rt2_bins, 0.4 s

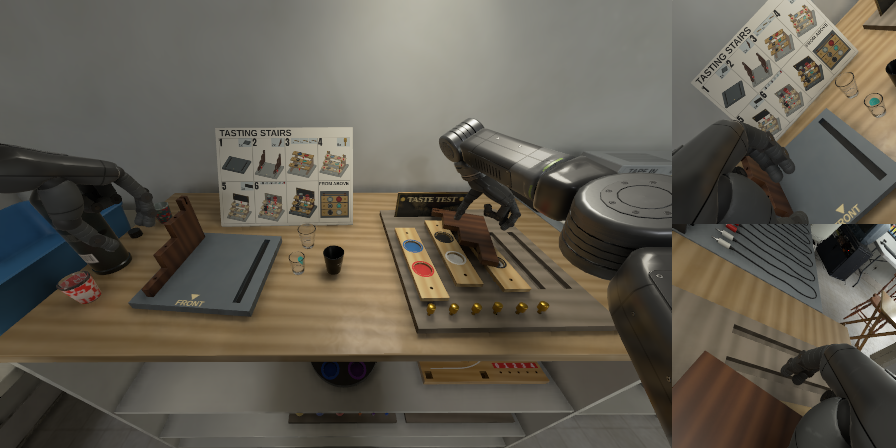R 629 -376 95, 0 0 -100, -32 -95 0, 92, tips 15 -7 124, 24 101 125, 6 100 125, -10 40 66, -21 39 60. L 403 301 235, 8 -3 -100, -96 26 -9, 36, tips 16 -21 124, 23 -72 125, 6 -72 126, -10 -40 66, -22 -39 60. Base. Head 0 29. Camera 149 1 430, 81 0 -59, 0 -100 0

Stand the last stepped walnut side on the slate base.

0 128 128 111 128 128 128 10 128 128 128 128 128 128 128 128 128 128 128 128 128 128 128 128 128 128 128 128 128 158 128 128 128 128 128 128 128 128 128 128 128 128 128 128 128 128 128 128 128 128
